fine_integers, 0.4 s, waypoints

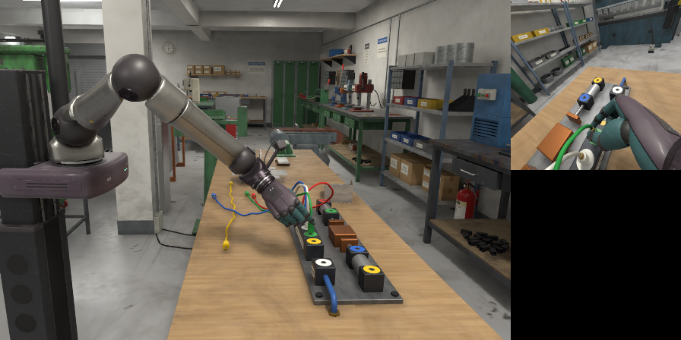R 700 -88 96, 67 24 -70, 27 -96 -6, 0, tips 16 37 125, 17 56 126, 7 44 66, -10 42 59, -22 41 54. Base. Camera 604 -1061 450, -4 97 -22, 100 5 1
70031,-8815,9627,-27345,-3422,-11277,0,1577,3690,12488,1672,5593,12569,653,4396,6628,-1028,4163,5889,-2164,4073,5353,0,0,0

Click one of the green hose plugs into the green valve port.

69678,-8293,7643,-27849,-1921,-11438,0,1630,5091,12041,1817,4332,12126,652,4483,6321,-1032,4278,5631,-2157,4176,5160,-5,5,1
